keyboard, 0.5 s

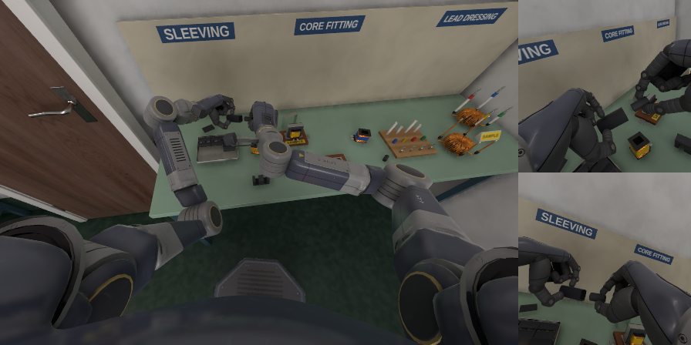R -26 398 465, -32 70 64, 16 -62 77, 4, tips 16 32 125, 16 59 126, 6 44 68, -10 42 61, -21 41 54. L -96 431 502, 54 83 15, -32 37 -88, 12, tips 17 -27 107, 18 -65 107, 6 -44 68, -10 -42 60, -21 -40 55. Base. Head 4 57. Camera 1424, 0 84 54, 100 0 0

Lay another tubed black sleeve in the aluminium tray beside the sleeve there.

R> a17 f5 w6 i1 e1 j1 x4 L> x3
